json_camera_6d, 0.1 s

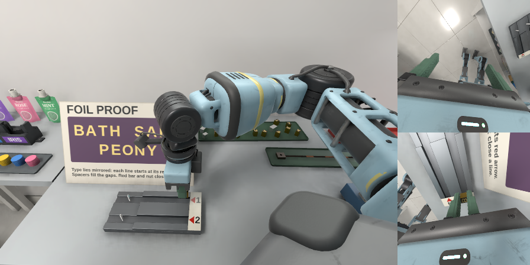R -39 137 446, 0 80 61, 4 -60 80, 16. L -317 137 62, 0 79 61, 76 -39 51, 110. Base. Head -40 38. Camera 1252, 0 -79 -61
{"right": {"position": [-0.039, 0.137, 0.446], "rotation": [-0.999, -0.028, 0.033, 0.043, -0.605, 0.795], "gripper": 0.016}, "left": {"position": [-0.317, 0.137, 0.062], "rotation": [-0.646, -0.461, 0.608, 0.763, -0.395, 0.512], "gripper": 0.110}, "base": [0.000, 0.000, 0.000], "head": [-0.701, 0.660]}

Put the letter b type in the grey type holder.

{"right": {"position": [-0.039, 0.138, 0.446], "rotation": [-0.999, -0.023, 0.027, 0.035, -0.603, 0.797], "gripper": 0.000}, "left": {"position": [-0.317, 0.137, 0.062], "rotation": [-0.646, -0.463, 0.607, 0.763, -0.395, 0.511], "gripper": 0.110}, "base": [0.000, 0.000, 0.000], "head": [-0.699, 0.659]}
